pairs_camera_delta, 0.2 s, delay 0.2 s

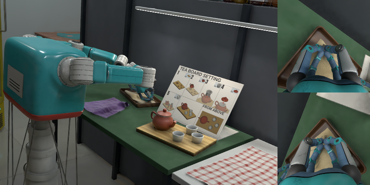R 66 34 1871, 50 72 48, -78 62 -12, 6, tips 0 -9 120, 8 0 120, 0 10 120, -8 0 119. L 0 -25 2046, 49 73 48, 78 -61 13, 4, tips 0 10 121, 8 0 120, 0 -7 120, -8 0 119. Base. Camera 628, 9 -95 -30

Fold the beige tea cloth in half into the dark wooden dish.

R: position x=+0 y=-4 z=-2 grip=+59 thumb thumb_x=+0 thumb_y=-30 thumb_z=+3 index index_x=+35 index_y=+0 index_z=+3 middle middle_x=+0 middle_y=+33 middle_z=+3 ring ring_x=-35 ring_y=+0 ring_z=+4 | L: position x=+1 y=-3 z=-2 grip=+60 thumb thumb_x=+0 thumb_y=+28 thumb_z=+2 index index_x=+35 index_y=+0 index_z=+3 middle middle_x=+0 middle_y=-35 middle_z=+3 ring ring_x=-34 ring_y=+0 ring_z=+4 | base forward=+0 left=+0 turn_left=+0.0
